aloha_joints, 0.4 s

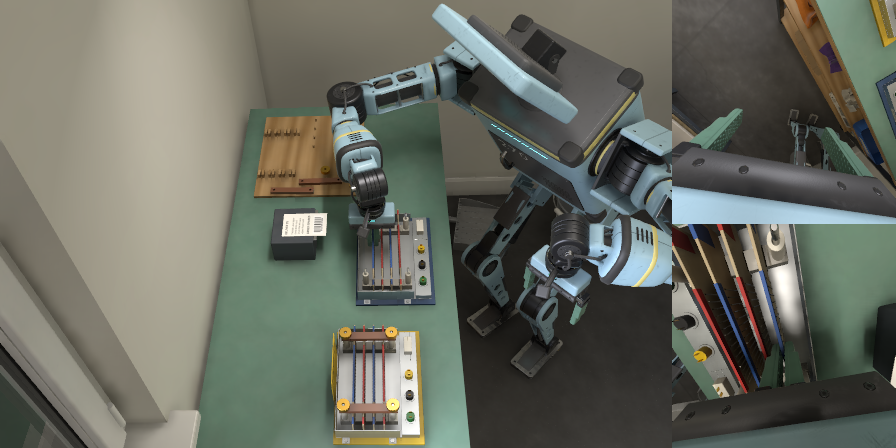R joints 113 34 -84 100 84 -93 17, 518 -150 58, 0 0 -100, 75 -67 0, 5. L joints 141 65 -92 118 106 -101 54, 429 316 201, -1 0 -100, 0 -100 0, 110. Torso joints 358. Base. Camera 1242 714 1445, -38 -53 -76, -76 64 -7
[2.457, 1.141, -1.605, 2.054, 1.845, -1.754, 0.937, 1.00, 1.971, 0.598, -1.465, 1.742, 1.471, -1.624, 0.295, 0.05, 0.358, 0.000, 0.000, 0.000]

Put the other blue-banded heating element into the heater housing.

[2.457, 1.141, -1.605, 2.054, 1.845, -1.754, 0.937, 1.00, 1.968, 0.599, -1.467, 1.742, 1.468, -1.621, 0.294, 0.18, 0.358, 0.000, 0.000, 0.000]
